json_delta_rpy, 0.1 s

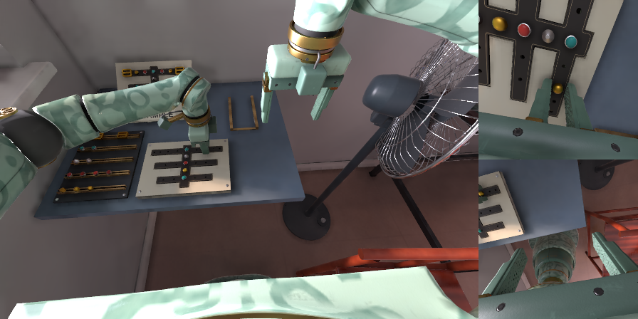R 422 -128 242, 0 0 -100, 0 -100 0, 90. L 522 71 25, 0 -1 -100, 100 0 0, 19. Base. Camera 149 -6 505, 55 -4 -83, -8 -100 0

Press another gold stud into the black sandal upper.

{"left": {"grip": 0.23}}
